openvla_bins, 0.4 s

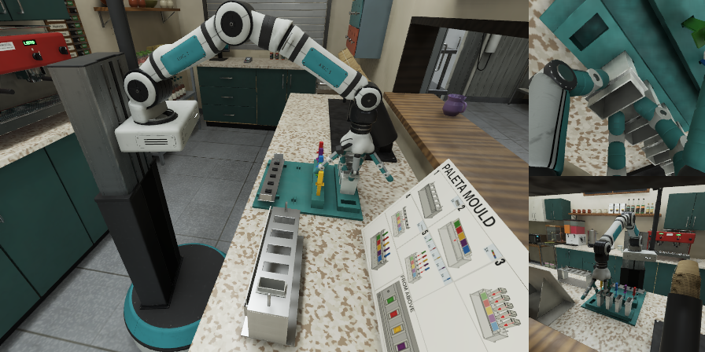R 288 -11 856, 0 84 54, 21 -53 82, 36, tips 0 -26 146, 113 -37 129, 16 21 147, -15 21 147, -113 -36 130. Base. Camera 561, 0 -84 -54

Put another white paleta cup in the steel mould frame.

128 128 128 128 128 128 20 128 133 128 128 128 128 124 122 128 131 124 128 128 128 128 128 128 128
